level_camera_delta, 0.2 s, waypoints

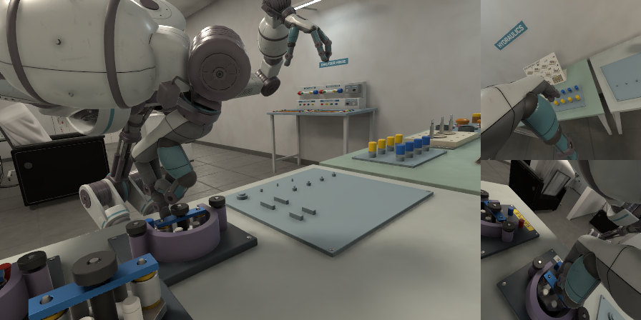R -135 179 445, 0 100 0, -85 0 53, 0, tips 30 54 100, 26 60 154, 9 54 93. L 248 -106 1103, 0 100 0, -83 0 55, 119, tips 22 14 152, 30 -130 154, 6 -130 154. Camera 241, -2 23 97, 100 7 0

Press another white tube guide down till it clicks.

R502476496500492500500t500501500i499500500m500500500 L500500500
